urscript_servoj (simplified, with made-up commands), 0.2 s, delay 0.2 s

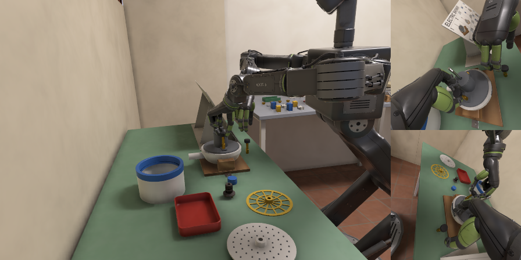R joints 97 39 -99 126 73 -49 31, 371 -11 126, 0 0 -100, 44 90 0, 68, tips 15 5 124, 24 89 126, 6 89 126, -10 40 66, -22 39 59. L joints 101 53 -104 112 90 -41 10, 475 118 144, 2 -9 -100, -63 77 -8, 17, tips 16 -32 123, 23 -63 125, 6 -64 126, -10 -41 57, -21 -41 51. Torso joints 393. Base. Camera 519 1033 457, 6 -95 -31, -100 -4 -7
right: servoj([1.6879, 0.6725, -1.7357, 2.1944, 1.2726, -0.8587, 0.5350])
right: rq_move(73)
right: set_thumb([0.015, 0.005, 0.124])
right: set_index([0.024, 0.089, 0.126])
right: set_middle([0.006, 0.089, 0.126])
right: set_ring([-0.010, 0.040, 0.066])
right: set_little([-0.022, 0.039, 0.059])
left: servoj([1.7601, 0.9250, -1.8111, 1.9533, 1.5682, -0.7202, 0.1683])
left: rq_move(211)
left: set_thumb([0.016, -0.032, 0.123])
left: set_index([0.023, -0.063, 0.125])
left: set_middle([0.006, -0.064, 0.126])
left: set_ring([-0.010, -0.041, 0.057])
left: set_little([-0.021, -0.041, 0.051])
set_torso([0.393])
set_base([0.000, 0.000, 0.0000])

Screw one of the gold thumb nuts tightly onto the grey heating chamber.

right: servoj([1.6879, 0.6721, -1.7397, 2.1924, 1.2713, -0.8552, 0.5339])
right: rq_move(74)
right: set_index([0.024, 0.088, 0.126])
right: set_middle([0.006, 0.088, 0.126])
right: set_little([-0.021, 0.039, 0.058])
left: servoj([1.3921, 0.8990, -1.3852, 1.7002, 2.0574, -0.9741, -0.8565])
left: rq_move(251)
left: set_thumb([0.015, -0.048, 0.118])
left: set_index([0.022, -0.052, 0.122])
left: set_middle([0.006, -0.052, 0.121])
left: set_ring([-0.010, -0.042, 0.057])
set_torso([0.394])
set_base([0.000, 0.000, -0.0001])
